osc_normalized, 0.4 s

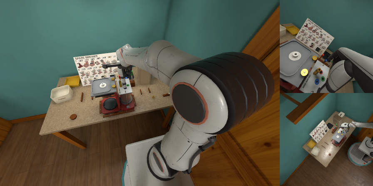R 599 121 306, 0 3 -100, 100 1 0, 104, tips 22 -18 175, 22 150 176, 8 64 116, -15 58 113, -31 61 121. Base. Camera 16 138 827, 62 -15 -77, -24 -97 0

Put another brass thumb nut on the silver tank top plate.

[0.003, -0.008, 0.001, 0.000, 0.000, 0.000, -0.43, -0.002, 0.020, 0.005, -0.004, -0.019, 0.007, -0.002, 0.000, -0.016, 0.002, 0.009, -0.034, -0.002, 0.002, -0.066, 0.000, 0.000, 0.000]
